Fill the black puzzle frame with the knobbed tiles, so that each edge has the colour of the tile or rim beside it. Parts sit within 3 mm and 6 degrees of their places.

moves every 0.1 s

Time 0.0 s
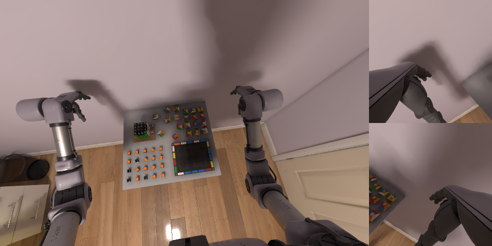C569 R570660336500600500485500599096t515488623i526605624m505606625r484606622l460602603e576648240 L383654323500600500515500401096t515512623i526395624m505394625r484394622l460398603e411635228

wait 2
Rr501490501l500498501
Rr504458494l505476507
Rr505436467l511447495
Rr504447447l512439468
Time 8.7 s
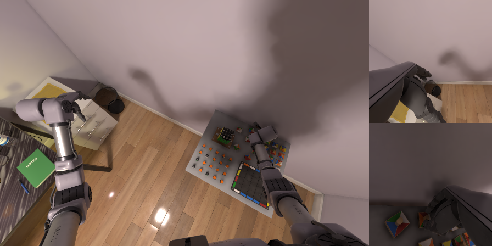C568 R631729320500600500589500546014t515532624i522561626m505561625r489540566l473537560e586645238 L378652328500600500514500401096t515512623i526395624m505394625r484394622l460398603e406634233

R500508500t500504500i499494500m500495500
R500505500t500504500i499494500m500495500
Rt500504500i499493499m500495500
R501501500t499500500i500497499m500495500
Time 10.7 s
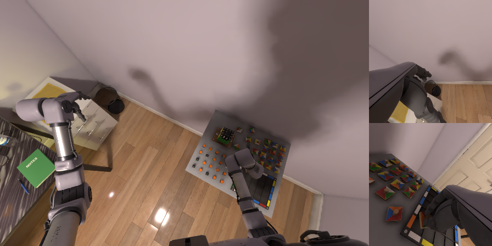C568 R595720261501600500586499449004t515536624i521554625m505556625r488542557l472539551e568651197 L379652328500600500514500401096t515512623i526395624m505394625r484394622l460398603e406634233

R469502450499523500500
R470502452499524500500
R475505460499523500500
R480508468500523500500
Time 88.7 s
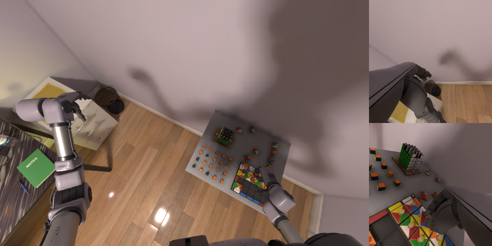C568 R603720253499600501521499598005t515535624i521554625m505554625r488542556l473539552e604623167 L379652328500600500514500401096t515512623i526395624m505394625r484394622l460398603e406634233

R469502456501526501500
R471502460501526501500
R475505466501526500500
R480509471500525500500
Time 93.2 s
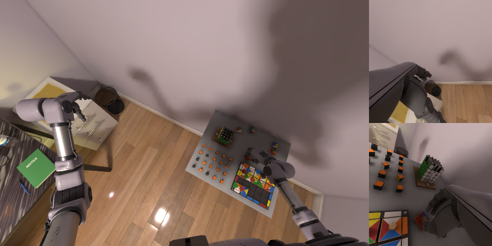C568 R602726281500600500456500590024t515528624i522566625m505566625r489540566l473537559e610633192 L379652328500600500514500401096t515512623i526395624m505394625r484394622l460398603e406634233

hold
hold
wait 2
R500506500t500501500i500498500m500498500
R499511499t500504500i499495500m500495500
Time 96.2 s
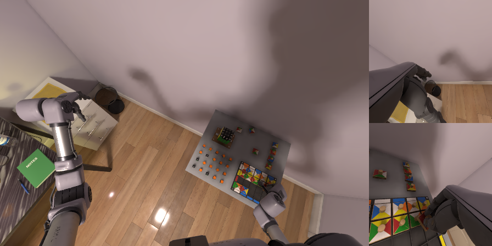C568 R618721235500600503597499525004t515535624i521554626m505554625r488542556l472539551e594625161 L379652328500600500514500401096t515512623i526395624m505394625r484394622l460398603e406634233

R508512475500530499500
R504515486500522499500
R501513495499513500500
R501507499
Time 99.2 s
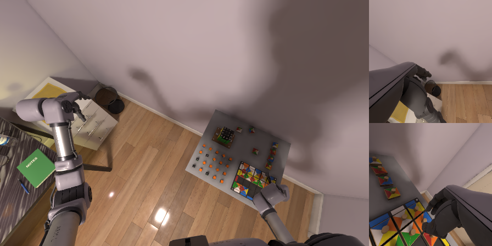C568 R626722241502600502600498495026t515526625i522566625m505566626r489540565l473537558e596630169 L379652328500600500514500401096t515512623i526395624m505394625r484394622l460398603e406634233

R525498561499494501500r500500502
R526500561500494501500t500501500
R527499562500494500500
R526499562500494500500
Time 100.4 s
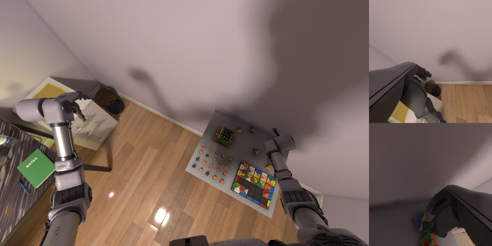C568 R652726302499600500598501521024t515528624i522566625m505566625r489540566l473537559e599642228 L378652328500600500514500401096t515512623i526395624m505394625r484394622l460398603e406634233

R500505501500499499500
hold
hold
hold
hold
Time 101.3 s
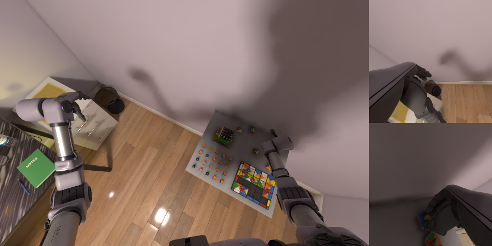C568 R651730302500600500598500521016t515532625i522563625m505562625r489540566l473537559e596643231 L378652328500600500514500401096t515512623i526395624m505394625r484394622l460398603e406634233

R500505500t500505500i500496500m500495500
Rt500505500i500496500m500495500
Rt500505500i500495500m500495500
Rt500501500i500495500m500495500
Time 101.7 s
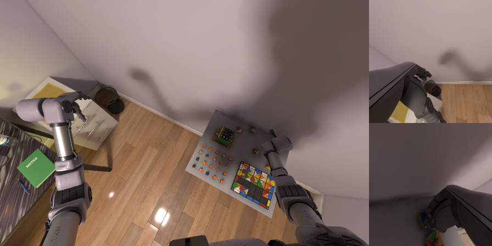C568 R651731302500600500598500521007t515536625i521559625m505557626r489540566l473537559e596643232 L379652328500600500514500401096t515512623i526395624m505394625r484394622l460398603e406634233

Rt500502499i500499500m500499499
R500499500t500507498i500499499m500498498r500500499
R500493500500496500500t501512496i500498498m500497497r500500497l500500498
R500487500500490500500t501510497m500496498
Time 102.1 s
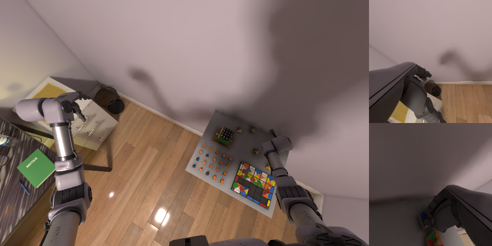C568 R651730302500600500597500523005t515538624i521558625m505557625r489540565l473537559e597643231 L378652328500600500514500401096t515512623i526395624m505394625r484394622l460398603e406634233

R500486499500479500500i500496499m500495498r500500497l500500497
R499489498500469500500i500495499r500500497
R496488494501462500500l500500498
R493486489501459501500r500500497l500500498
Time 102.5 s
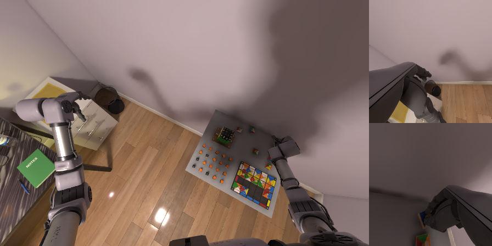C568 R651724301501600500580499560004t515538624i521558625m505556625r489540561l473537556e605639217 L378652328500600500514500401096t515512623i526395624m505394625r484394622l460398603e406634233

R487488481501458501500
R482491475501458501500r500501497l500501498
R478496469500460501500
R477498467500462501500
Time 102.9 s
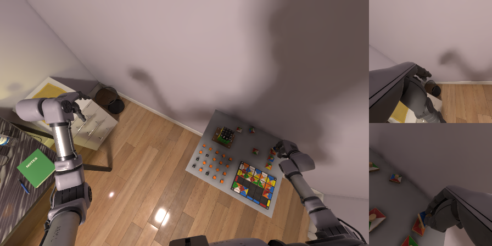C568 R644721291500600500531500595004t515538624i521558625m505556625r488541558l473538554e617629202 L379652328500600500514500401096t515512623i526395624m505394625r484394622l460398603e406634233

R476499467501465501500r500501498l500501498
R478499468501468501500
R479500470500471501500
R478500470499471501500
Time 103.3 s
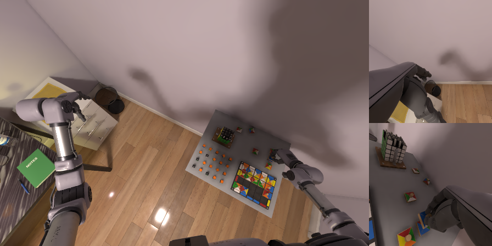C568 R634721277500600501484499599004t515538624i521558625m505556625r488542556l473539552e626617195 L379652328500600500514500401096t515512623i526395624m505394625r484394622l460398603e406634233

R476500468499471501500r500501500l500501499
R475499466499470502500
R470498460499466502500
R465498453499461502500
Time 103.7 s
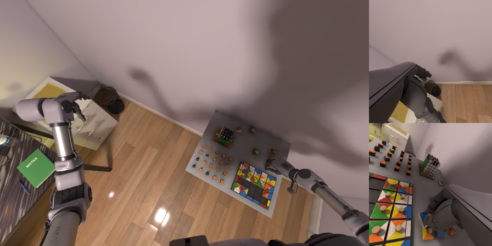C568 R623721262499600500442499581004t515538624i521558625m505556625r488543556l472540551e633606197 L379652328500600500514500401096t515512623i526395624m505394625r484394622l460398603e406634233

R463500450499461502500
R463500449499461501500
R464500451499461501500
R467501454499463501500
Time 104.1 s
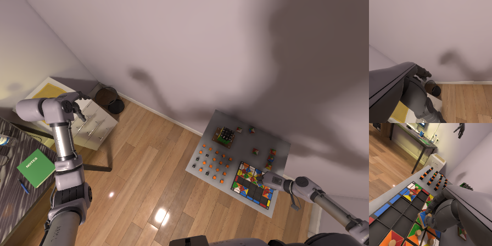C568 R608720241499600499407499537004t515538624i521558625m505556625r488543556l472540551e633604192 L379652328500600500514500401096t515512623i526395624m505394625r484394622l460398603e406634233

R473505463499465501500
R479510470499467501500
R487514483499474500500
R494515492499482500500
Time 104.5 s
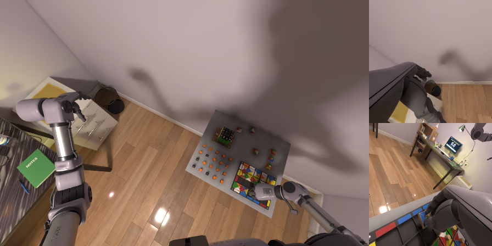C568 R599724228499600498400498492004t515538624i521558625m505556625r488543556l472540551e625613185 L378652328500600500514500401096t515512623i526395624m505394625r484394622l460398603e406634233

R498510498499491500500
hold
hold
hold
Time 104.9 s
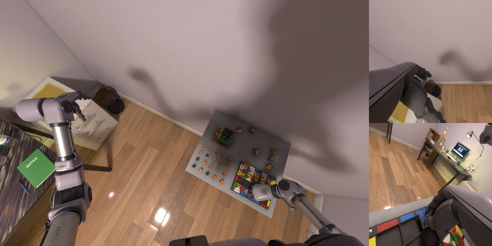C568 R598727228499600497401498484004t515538624i521558625m505556625r488543556l472540551e622617185 L379652328500600500514500401096t515512623i526395624m505394625r484394622l460398603e406634233

hold
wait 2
R502502501500499500500
R503504502
R502507502
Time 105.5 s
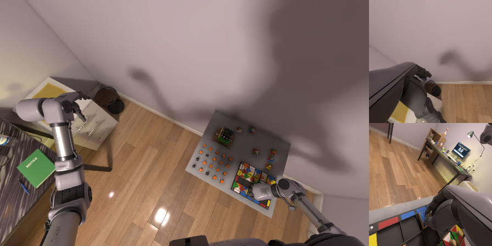C568 R599728228499600497401498483004t515538624i521558625m505556625r488543556l472540551e621618185 L379652328500600500514500401096t515512623i526395624m505394625r484394622l460398603e406634233

R500509500
hold
hold
R501501500
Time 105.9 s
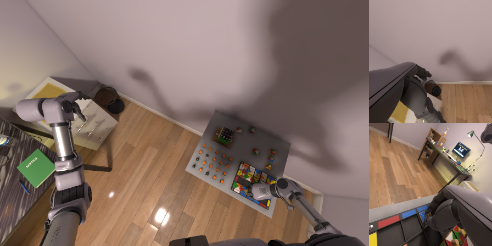C568 R599730228499600497401498483004t516538624i521558625m505556625r488543556l472540551e619621185 L379652328500600500514500401096t515512623i526395624m505394625r484394622l460398603e406634233

hold
Rt500505498m500497499
R500500500t500502500i500499500m500499500
Rt500499500i500501500m500501500
hold
Rt500499500i500501500m500501500
Rt500499500i500501500m500501500
Rt500496500i500503500m500503500
Rt500491500i501507500m500508500r500499503l500499502
R500498500t500489500i501507500m500509500r500498506l500499504
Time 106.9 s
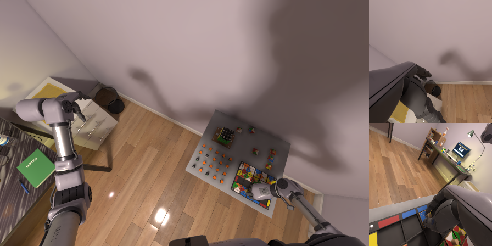C568 R599729228499600497401498483013t516534624i522562626m505561625r488543557l472540551e619620185 L379652328500600500514500401096t515512623i526395624m505394625r484394622l460398603e406634233

R501490500500501500500t499490500i500504500m500506500r500497507l500499504
R503482503500503500500t499496500m500502500r500499506l500499505
R512480513500512500500t500501500r500500504l500499504
R522485525501520500500l500499504
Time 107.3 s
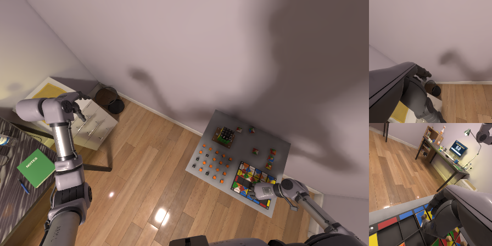C568 R601724230499600497400499491026t515526624i522567626m505566625r489540564l473538557e626613187 L378652328500600500514500401096t515512623i526395624m505394625r484394622l460398603e406634233

R531492535501524500500t500502500r500500502
R536498540501525500500
R538500543501526499500
R539500543501526499500
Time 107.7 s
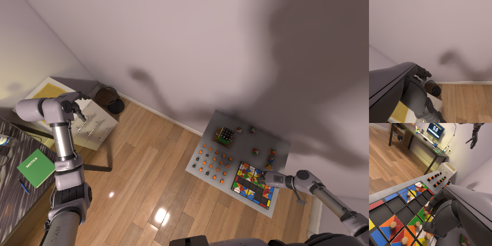C568 R615721247499600498404499527024t515528624i522566626m505566625r489540566l473538559e632608197 L379652328500600500514500401096t515512623i526395624m505394625r484394622l460398603e406634233

R536500540501526499500
R532501536501526499500
R527504530500525499500
R522507525500525499500
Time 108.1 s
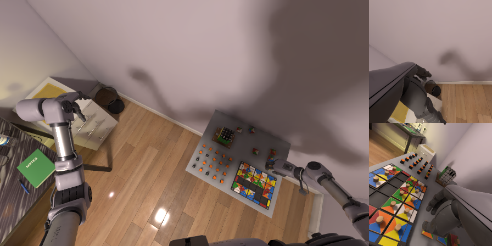C568 R629722262499600499421500561024t515528624i522566626m505566625r489540566l473538559e632611203 L379652328500600500514500401096t515512623i526395624m505394625r484394622l460398603e406634233

R514511516501522499500
R507513508501518499500
R502510502500511499500
R500504501
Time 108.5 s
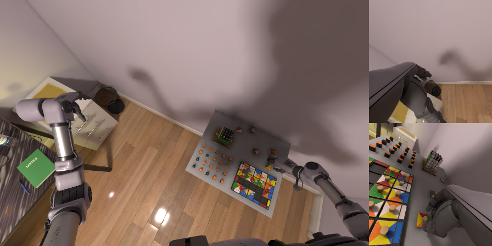C568 R634726267500600500440500580024t515528624i522566626m505566625r489540566l473538559e629616203 L378652328500600500514500401096t515512623i526395624m505394625r484394622l460398603e406634233

hold
hold
hold
hold
R500505500t500503500i500496500m500496500
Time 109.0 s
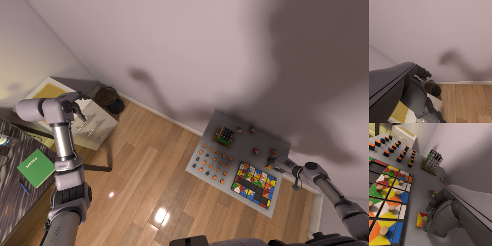C568 R634727267500600500440500580024t515528624i522566626m505566625r489540566l473538559e629616203 L379652328500600500514500401096t515512623i526395624m505394625r484394622l460398603e406634233

R499510499t500505500i499494500m500495500
R498511499i499494500m500495500
R500509500t500504500i499494500m500495500
Rt500504500i499494500m500495500
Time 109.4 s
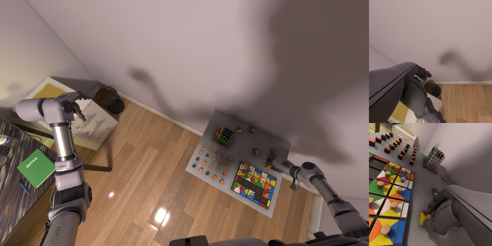C568 R633731267500600500440500580012t515533624i521559626m505560625r489540566l473538559e626620204 L378652328500600500514500401096t515512623i526395624m505394625r484394622l460398603e406634233

Rt500504500i499494500m500495500
Rt500504500i499493500m500495500
Rt500499500i500498499m500495500
Rt500499500m500494500
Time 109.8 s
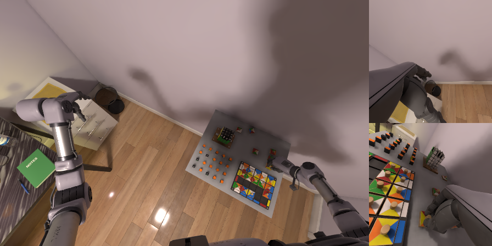C568 R633731267500600500440500580007t515533625i521555626m505554626r489540566l473538559e625620204 L379652328500600500514500401096t515512623i526395624m505394625r484394622l460398603e406634233

R500499500500499500500t501506498i500495498m500499499r500500499
R500491500500496500500t501512497i499494499m500499498r500500497l500500498
R499482498500492500500t501510497m500500498
R496477487500481500500t501508498r500500497l500500497
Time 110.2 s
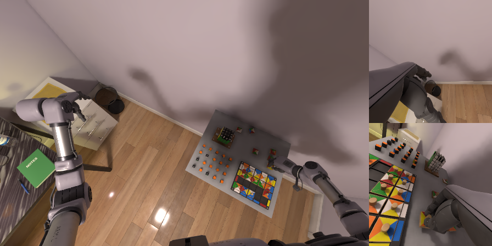C568 R633726266500600500433500574005t515536624i521554626m505555625r489540564l473538558e628617204 L379652328500600500514500401096t515512623i526395624m505394625r484394622l460398603e406634233

R491478474500471501500m500497498r500500497
R486485459500463501500l500500498
R481493447499460501500t501508498r500500497l500500498
R478498441499459501500t501509498i499494498m500496499r500500497l500500498
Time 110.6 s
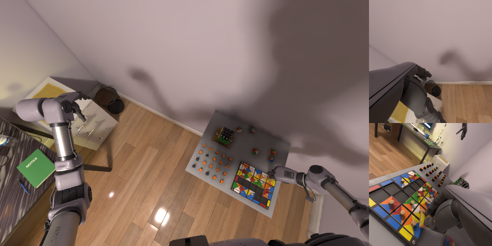C568 R626720248500600500404500528004t515535624i521554626m505555625r489540560l473538555e634607202 L378652328500600500514500401096t515512623i526395624m505394625r484394622l460398603e406634233

R479500440499458501500t501510497l500501498
R481501444498458501500r500501498l500501498
R482502449498459501500r500501498l500501498
R485506459499460501500i499493497m500496498l500501498
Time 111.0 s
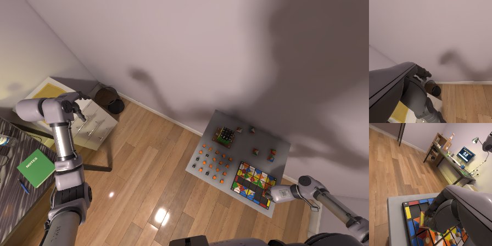C568 R618721225500600499405499469004t514536624i521554626m505555626r488541557l473539552e633605194 L378652328500600500514500401096t515512623i526395624m505394625r484394622l460398603e406634233

R490510471499464500500
R493514484499472500500r500501499l500501499
R497514493499482500500
R499509498499490499500
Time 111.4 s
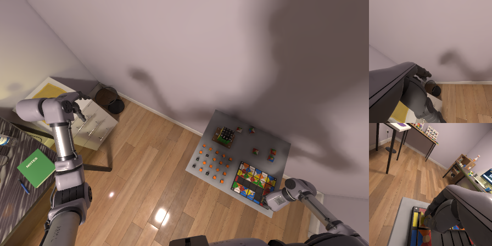C568 R616726219500600498422498437004t514535624i521554626m505555625r488542556l472540551e625615188 L378652328500600500514500401096t515512623i526395624m505394625r484394622l460398603e406634233

Rt502508497i500495498m500497498
Rt502507498r500500501
Rm500498499l500500501
hold
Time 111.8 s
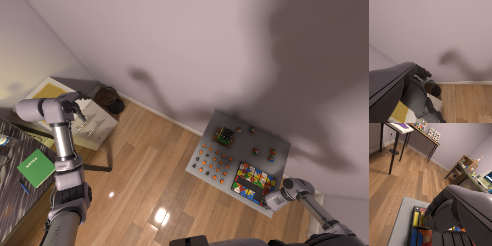C568 R616726219501600497423499436005t515535624i521554626m505555625r488542557l472540552e624617188 L379652328500600500514500401096t515512623i526395624m505394625r484394622l460398603e406634233

Rr500500501
hold
hold
R500502500500497500500
R499505499500495500500
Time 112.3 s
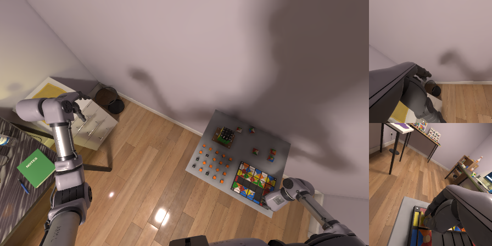C568 R616727219501600497424499435005t515535624i521554626m505555625r488542558l472540552e623617188 L379652328500600500514500401096t515512623i526395624m505394625r484394622l460398603e406634233

R499508499500496500500t501508498m500497499
R500509499500498500500
R500506500
hold
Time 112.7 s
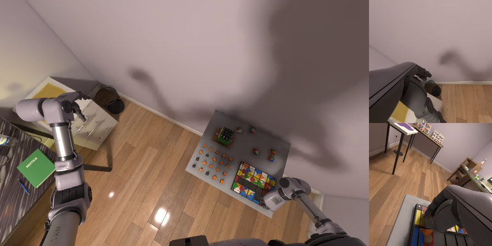C568 R616729218501600498427499432004t515535624i521554626m505555625r488542558l472540552e620621188 L379652328500600500514500401096t515512623i526395624m505394625r484394622l460398603e406634233

Rt501509497m500497498r500500499
Ri499494498l500500499
Rt501507498i500495499m500497499
Rt500502500i500498500m500499500l500500499
R500500499t500499500i500501500m500500501r500500501l500500501
Rm500501500l500500501
Rt500499500i500501500m500501500
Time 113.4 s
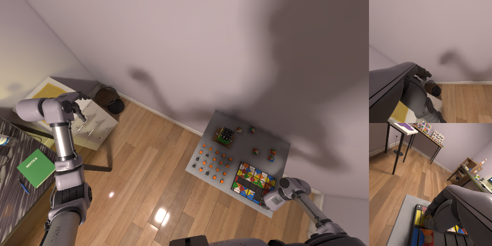C568 R616729218501600498427499432006t515534624i521555626m505555626r488542558l472540552e620621188 L379653328500600500514500401096t515512623i526395624m505394625r484394622l460398603e406634233

R500500500t500499500i500502500m500502500
Rt500497500i500504500m500504500
Rt501493500i501510499m500509500r500499502l500499502
R500498500t501490499i501510499m500509499r500499505l500499504
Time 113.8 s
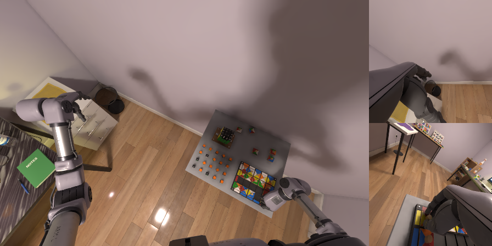C568 R616729218501600498427499432017t515530624i522561626m505562625r488542559l473539553e620621188 L379652328500600500514500401096t515512623i526395624m505394625r484394622l460398603e406634233

R500489501500501500500t500494500m500506500r500498506l500498505
R500480505500502500500t500498500i500503500r500499505l500499504
R501480522500505500500t500502500r500499503l500499503
R501486541500509501500r500500502l500500502
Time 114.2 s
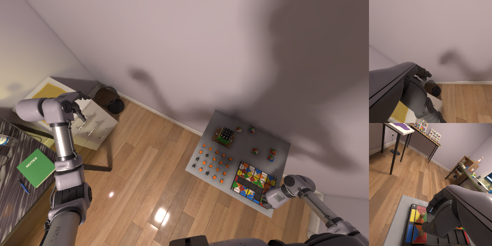C568 R616722224501600497423499436025t515526624i522566625m505566625r489540565l473538558e626615190 L379653328500600500514500401096t515512623i526395624m505394625r484394622l460398603e406634233

R500494554501510501500t500502500
R501498560501510500500r500500501l500500501
R500500562501511500500
R501500561501511500500
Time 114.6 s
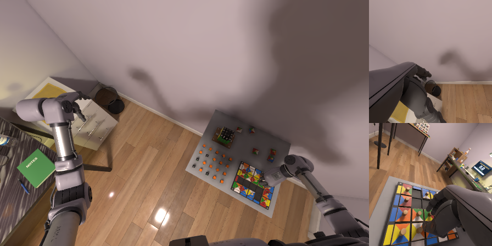C568 R616721250500600498414499449024t515528624i522566625m505566625r489540566l473538559e623623203 L378652328500600500514500401096t515512623i526395624m505394625r484394622l460398603e406634233

R501500561500510500500
R501500562500510500500
R500501560501510500500
R501501556501510499500
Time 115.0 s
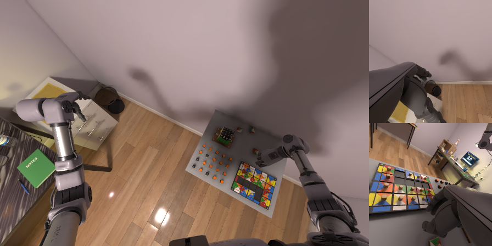C568 R617722275499600499407499462023t515528624i522566625m505566625r489540566l473538559e615632222 L379652328500600500514500401096t515512623i526395624m505394625r484394622l460398603e406634233

R501503549501511499500
R501506541501511499500
R501511526501509499500
R500513514501507499500
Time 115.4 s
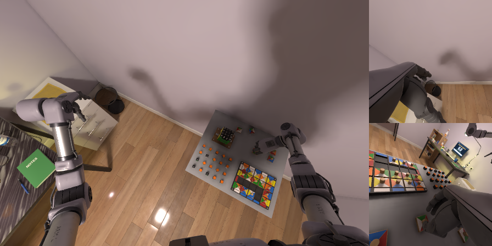C568 R617725290500600500403500476023t515528624i522566625m505566625r489540566l473538559e606634241 L378652328500600500514500401096t515512623i526395624m505394625r484394622l460398603e406634233

R500509505500505499500
R500504502
hold
hold
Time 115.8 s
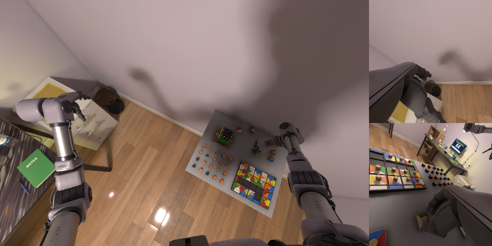C568 R617726291500600500402500479023t515528624i522566625m505566625r489540566l473538559e604634244 L379652328500600500514500401096t515512623i526395624m505394625r484394622l460398603e406634233

R501506500t500501500i500498500m500498500
R500511500t500504500i500495500m500495500
R499511501m500495500
R499509500t500504500i500495500m500495500
